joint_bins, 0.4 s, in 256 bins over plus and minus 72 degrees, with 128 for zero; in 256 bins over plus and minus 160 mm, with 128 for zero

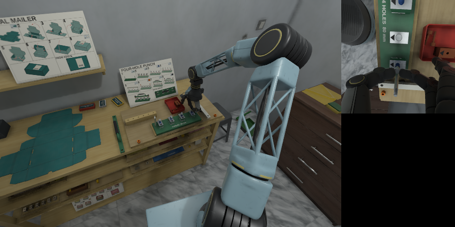R joints 42 46 40 98 -36 52 5, 726 -159 899, -4 2 -100, 99 15 -3, 7, tips 0 -18 158, 30 95 176, 0 12 160, -30 97 176. Torso joints 483. Camera 19 182 1636, 68 -18 -71, -25 -97 0

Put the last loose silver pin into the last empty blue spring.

128 129 127 128 128 127 128 0 128 128 128 128 128 128 128 128 128 128 128 128 128
